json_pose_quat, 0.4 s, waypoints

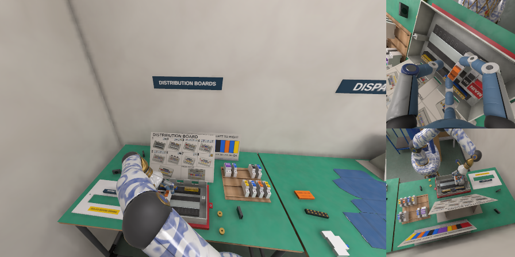R 407 310 113, -1 -54 -84, 2 84 -54, 41, tips 0 -24 144, 28 12 146, -28 12 146. Base. Camera 30 158 720, 86 6 -51, 7 -100 0
{"arm": {"position": [0.407, 0.310, 0.113], "rotation": [0.002, -0.009, -0.960, 0.281], "gripper": 0.041, "thumb": [0.000, -0.024, 0.144], "index": [0.028, 0.012, 0.146], "middle": [-0.028, 0.012, 0.146]}, "base": [0.000, 0.000, 0.000]}

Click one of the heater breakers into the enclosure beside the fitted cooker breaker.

{"arm": {"position": [0.408, 0.320, 0.109], "rotation": [-0.002, -0.010, -0.963, 0.270], "gripper": 0.026, "index": [0.018, 0.010, 0.143], "middle": [-0.017, 0.010, 0.143]}}
